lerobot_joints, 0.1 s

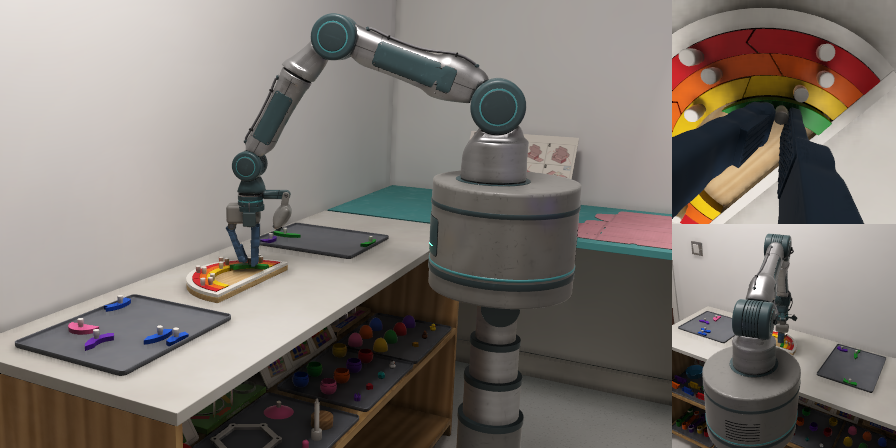R joints 4 63 88 0 29 -101, 624 -37 803, -1 0 -100, -99 -13 1, 10. Torso joints 289. Base. Camera 195 1769 1332, 11 -97 -23, -99 -12 2
{"j1.pos": 3.5, "j2.pos": 63.1, "j3.pos": 88.3, "j4.pos": -0.1, "j5.pos": 28.9, "j6.pos": -100.8, "grip.pos": 11, "t1.pos": 288.8, "forward.pos": 0.0, "left.pos": 0.0, "turn_left.pos": 0.0}

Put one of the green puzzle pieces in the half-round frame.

{"j1.pos": 3.7, "j2.pos": 63.4, "j3.pos": 88.3, "j4.pos": -0.1, "j5.pos": 28.6, "j6.pos": -100.1, "grip.pos": 9, "t1.pos": 288.9, "forward.pos": 0.0, "left.pos": -0.2, "turn_left.pos": 0.0}
